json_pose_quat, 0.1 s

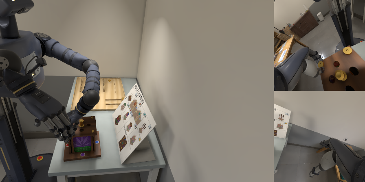R 400 -420 417, 0 0 -100, 97 -26 0, 96, tips 15 -12 123, 21 106 124, 4 106 125, -13 107 122, -28 104 102. L 349 -177 171, 0 0 -100, 94 34 0, 18, tips 16 -30 124, 23 -63 125, 6 -62 125, -10 -42 56, -22 -41 51. Base. Camera 614 -836 817, 5 87 -50, 99 1 11
{"right": {"position": [0.400, -0.420, 0.417], "rotation": [0.000, -0.794, -0.609, -0.001], "gripper": 0.096, "thumb": [0.015, -0.012, 0.123], "index": [0.021, 0.106, 0.124], "middle": [0.004, 0.106, 0.125], "ring": [-0.013, 0.107, 0.122], "little": [-0.028, 0.104, 0.102]}, "left": {"position": [0.349, -0.177, 0.171], "rotation": [0.001, 0.576, 0.817, 0.000], "gripper": 0.018, "thumb": [0.016, -0.030, 0.124], "index": [0.023, -0.063, 0.125], "middle": [0.006, -0.062, 0.125], "ring": [-0.010, -0.042, 0.056], "little": [-0.022, -0.041, 0.051]}, "base": [0.000, 0.000, 0.000]}

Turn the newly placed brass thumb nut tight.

{"left": {"position": [0.348, -0.177, 0.171], "rotation": [-0.002, 0.632, 0.775, -0.001], "gripper": 0.004, "thumb": [0.016, -0.031, 0.124], "middle": [0.006, -0.063, 0.125], "little": [-0.021, -0.041, 0.051]}}
